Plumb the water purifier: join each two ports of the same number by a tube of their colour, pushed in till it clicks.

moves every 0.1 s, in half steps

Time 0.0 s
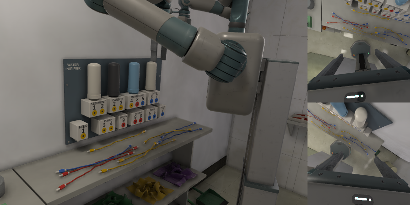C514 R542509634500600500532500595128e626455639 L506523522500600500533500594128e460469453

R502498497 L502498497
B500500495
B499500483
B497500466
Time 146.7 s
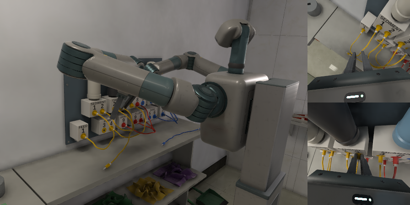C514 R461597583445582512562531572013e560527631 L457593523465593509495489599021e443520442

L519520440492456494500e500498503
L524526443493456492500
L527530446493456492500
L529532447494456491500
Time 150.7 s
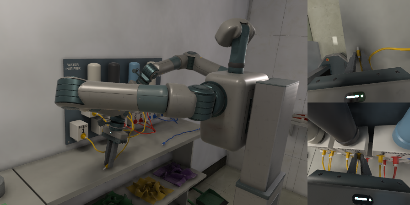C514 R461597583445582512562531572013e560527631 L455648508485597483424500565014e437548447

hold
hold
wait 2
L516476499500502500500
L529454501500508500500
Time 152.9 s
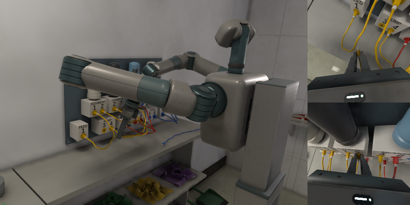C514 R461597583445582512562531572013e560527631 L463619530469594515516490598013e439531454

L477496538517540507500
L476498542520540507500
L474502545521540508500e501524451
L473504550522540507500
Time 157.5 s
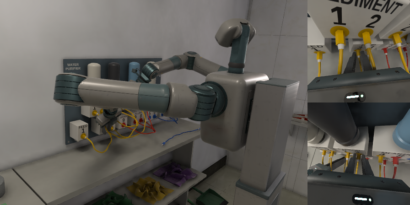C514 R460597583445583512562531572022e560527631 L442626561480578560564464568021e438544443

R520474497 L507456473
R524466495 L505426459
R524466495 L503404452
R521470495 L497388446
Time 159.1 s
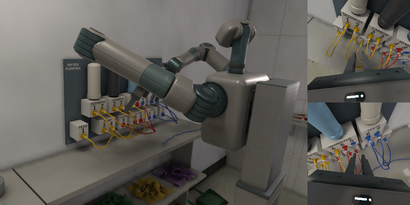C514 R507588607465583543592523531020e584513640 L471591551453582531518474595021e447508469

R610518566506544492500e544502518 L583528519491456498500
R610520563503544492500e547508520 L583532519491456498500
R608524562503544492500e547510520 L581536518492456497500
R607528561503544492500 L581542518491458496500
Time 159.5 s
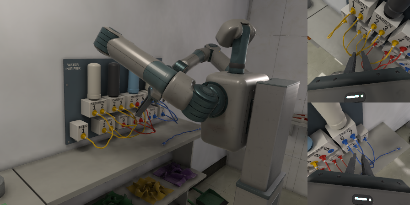C514 R526593619481583552598518506020e593514643 L486598555448584513492479597021e457505499

R603532559504544491500 L581544518492458494479
R602534557503544490500 L581548515492458494500
R602538557502542491500 L580550516494456495500
R602542557502542491500e558534523 L580554516495456494500
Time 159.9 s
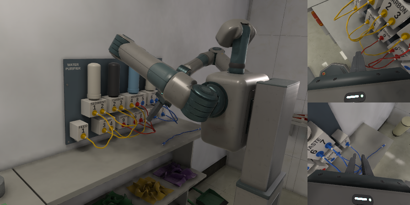C514 R542598628498583556598514483020e602518648 L498605558449586497469484594000e467511521

R600546556502542491500e556538521 L580556516495456494500
R599548555502544491500e557538520 L578558515495458494500
R595552553500544493500e560544519 L575562516496458492500
R595556553499542492500e563546516 L576564518496458492500
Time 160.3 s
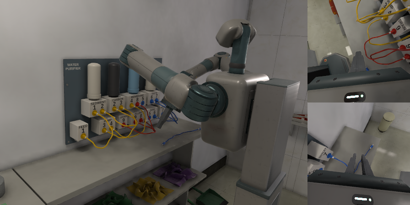C514 R560607639517583554590509458020e613525651 L513616562455587481444489582000e477521536

R594560551499542492500 L575566520497458490500
R593564553499542492500 L575570520497458490500
R591568552499542492500 L573572522499456492500
R589572551498542493500 L572574523499456492500
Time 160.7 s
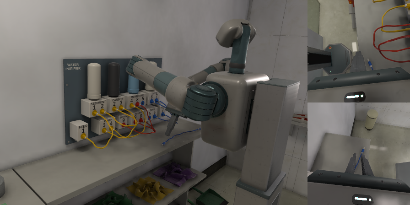C514 R577619649534582546577504436020e625534654 L526628566466589468424495565000e484534545

R586576548498540493500 L566574529499458492500
R577578544499536494500e540542502 L540566544500462490500
R564578537499530494500 L508552560500470493500
R538562523500520497500 L471530566501480496500
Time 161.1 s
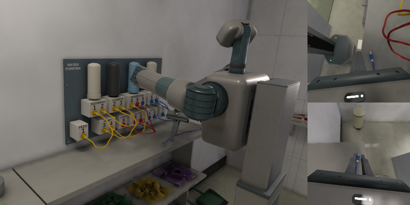C514 R592635659548581534558500419020e633542654 L533641575481589459410500543000e488546550

R517544510 L451512561502490497521
R504526501 L450500548
R501514496 L460496535503500500500
L477496518
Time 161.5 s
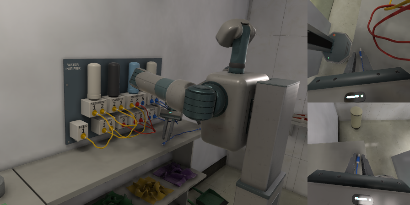C514 R593640659549581533556500417020e633546655 L525642584483590459408501540021e488549549

R500502497
hold
hold
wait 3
R498496496 L500498497
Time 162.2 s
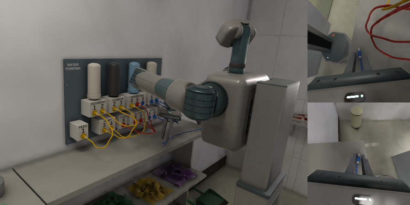C514 R593641660549581533556500417020e633546655 L525642585482590460409500540021e488549549

L498498496
hold
hold
R500496497
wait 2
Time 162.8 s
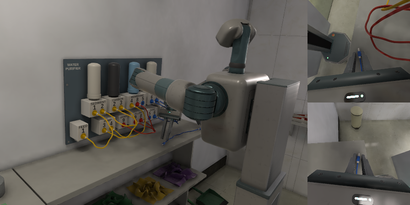C514 R592641659549581533556500417020e633546655 L524642584482590460409500540021e487549549

R500516493500502500500 L500514497
R498534489 L498530499
R498544489500504500500 L497540500
R498538493 L497536500
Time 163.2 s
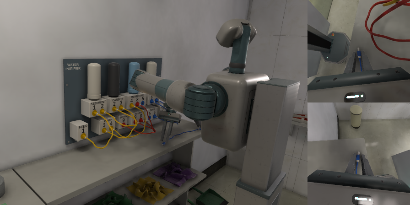C514 R592645658549581532555500417020e630548655 L524646585482590460409500540021e488552550

R500524497 L500522497
hold
hold
hold
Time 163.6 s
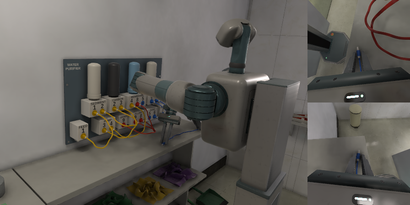C514 R592648658549581532555500416020e629550655 L524649585482590460409500540021e488554550

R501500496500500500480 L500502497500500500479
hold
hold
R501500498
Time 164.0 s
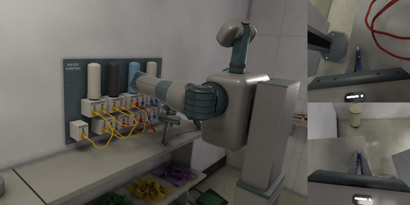C514 R592648658549581532555500416014e629550655 L524649585483590460409500540013e488554550

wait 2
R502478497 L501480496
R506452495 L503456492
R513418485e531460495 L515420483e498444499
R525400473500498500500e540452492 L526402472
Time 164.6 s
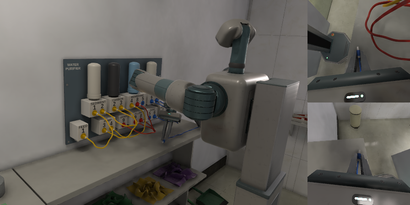C514 R593644658549581532555500416014e633547655 L524645585482590460409500541013e487549549

R525406459500490500500 L535404456500508503500
R520424453503482500500 L537418446502518504500
R491440461504472501500 L520428453502530507500
R462444477504466501500 L498430466502538507500
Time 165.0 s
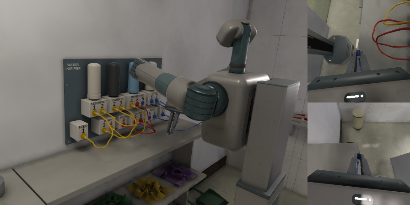C514 R596627651544581538563502422014e639540653 L530627576476590464413497549013e487536548

R438446487503460502500 L478430479502540507500
R430448491503460502500 L472434487504542508500
R425448490503458502500 L470436493507542508500
R427450488505458504500 L472440497507544508500
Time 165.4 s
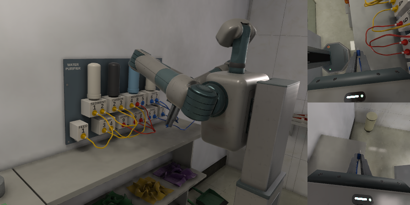C514 R584618649533581549580504440014e633535653 L526616574464590474429492570013e486525544

R426450486504458505500e466464495 L472442501507544508500
R426452483502458504500e469464495 L469446505507542508500
R424452479501458506500e469466492 L468450509508542506500
R423454476501458506500e475470494 L468452514509542504500
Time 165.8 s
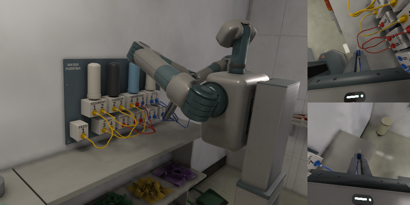C514 R573611647519581556591507460014e626529652 L522607575456589487447486584013e484516539

R423456476501458506500e478472493 L468456516509542504500
R423460473501458506500e478474493 L469460519509542504500
R422460470501458506500 L469462522509544504500
R422462468501458506500 L469464525510544503500
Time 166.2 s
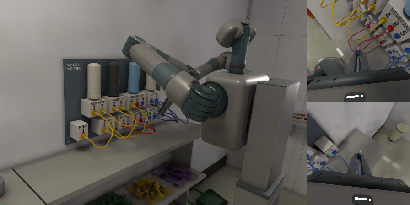C514 R557603642499581559599510488014e622523651 L515599579453588506475479595013e479511533

R423464466501458506500 L468468526510542500500
R423468463501458506500 L467470528510542500500
R422470460500458507500 L466472532510542500500
R424474459500458507500e485484494 L468474534512544501500
